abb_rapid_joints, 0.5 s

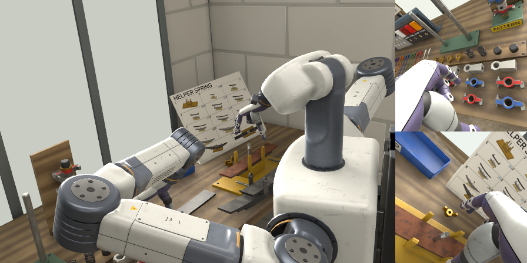R joints 49 118 -59 104 99 -44 13, 378 -631 967, 0 1 -100, 94 -34 0, 96, tips 15 -12 123, 24 104 125, 6 105 125, -10 40 66, -21 39 60. L joints 111 17 -93 118 76 -99 113, 451 -1 1001, -1 0 -100, -97 -25 1, 52, tips 15 -1 124, 15 -92 125, 6 -43 74, -10 -40 66, -21 -39 60. Torso joints 608. Base. Camera -39 787 1598, 37 -85 -38, -93 -37 -9
T_ROB_R: MoveAbsJ [48.9,118.1,-58.6,103.7,98.6,-43.6,13.2], vmax, fine, tool0;
T_ROB_R: g_MoveTo 96.0;
T_ROB_R: Set_thumb [15.0,-12.0,123.1];
T_ROB_R: Set_index [23.8,104.1,124.9];
T_ROB_R: Set_middle [6.4,104.7,125.3];
T_ROB_R: Set_ring [-9.8,39.9,65.5];
T_ROB_R: Set_little [-21.4,39.3,59.6];
T_ROB_L: MoveAbsJ [110.9,16.9,-93.1,117.8,75.7,-98.7,113.0], vmax, fine, tool0;
T_ROB_L: g_MoveTo 51.7;
T_ROB_L: Set_thumb [15.3,-1.3,124.3];
T_ROB_L: Set_index [15.3,-92.5,125.1];
T_ROB_L: Set_middle [6.2,-43.4,73.9];
T_ROB_L: Set_ring [-9.9,-39.9,65.9];
T_ROB_L: Set_little [-21.5,-39.3,59.6];
Set_torso [608.4];
Set_base [0.0,0.0,0.0];

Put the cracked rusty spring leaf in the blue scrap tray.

T_ROB_R: MoveAbsJ [47.9,116.9,-61.9,104.2,96.0,-39.4,15.1], vmax, fine, tool0;
T_ROB_R: g_MoveTo 66.3;
T_ROB_R: Set_thumb [15.1,7.5,124.4];
T_ROB_R: Set_index [23.7,87.4,125.7];
T_ROB_R: Set_middle [6.4,89.5,125.4];
T_ROB_R: Set_ring [-9.9,39.9,64.9];
T_ROB_R: Set_little [-20.8,39.1,59.3];
T_ROB_L: MoveAbsJ [110.9,16.9,-93.1,117.7,75.7,-98.7,113.0], vmax, fine, tool0;
T_ROB_L: g_MoveTo 51.8;
T_ROB_L: Set_index [15.2,-92.8,125.2];
T_ROB_L: Set_middle [6.3,-43.1,73.6];
T_ROB_L: Set_ring [-10.0,-39.8,65.8];
T_ROB_L: Set_little [-21.2,-39.3,59.7];
